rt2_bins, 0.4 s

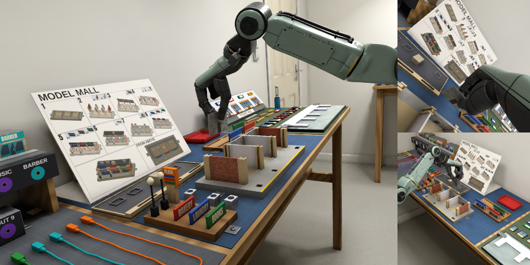R 670 -123 155, -2 -27 -96, 94 -33 7, 0, tips 20 45 148, 30 65 149, 9 64 150, -13 52 68. Base. Camera 523 670 281, 24 -95 -21, -97 -23 -10

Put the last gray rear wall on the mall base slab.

0 122 186 124 128 126 129 255 128 128 128 128 128 128 128 128 128 128 128 128 128 128 128
